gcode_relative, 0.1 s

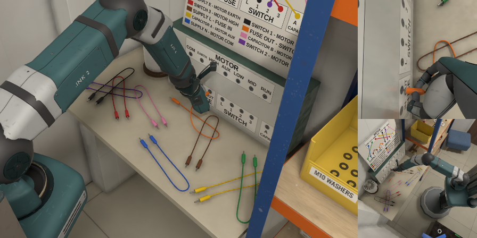R 716 -211 874, 88 10 -46, -39 -39 -83, 0, tips 18 35 106, 19 56 109, 6 45 63. Base. Camera -258 -393 1717, 69 19 -70, 27 -96 1

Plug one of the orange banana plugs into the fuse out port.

G91 G1 X1.7 Y-1.5 Z0.9 A0.1 B-0.3 C-0.3 S0.0
